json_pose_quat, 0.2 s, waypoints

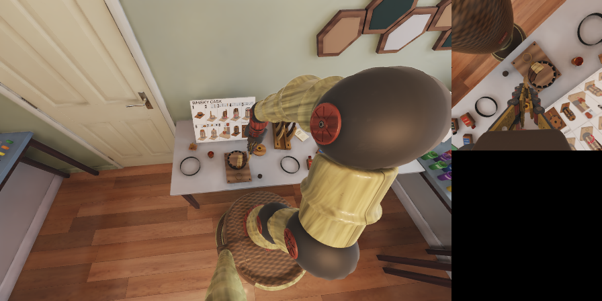R 397 -66 245, 0 -1 -100, 75 66 -1, 6. Base. Camera 38 173 945, 48 -13 -87, -26 -97 0
{"arm": {"position": [0.397, -0.066, 0.245], "rotation": [0.001, 0.410, 0.912, -0.005], "gripper": 0.006}, "base": [0.000, 0.000, 0.000]}

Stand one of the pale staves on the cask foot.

{"arm": {"position": [0.405, -0.055, 0.239], "rotation": [-0.003, 0.407, 0.914, -0.005], "gripper": 0.000}}
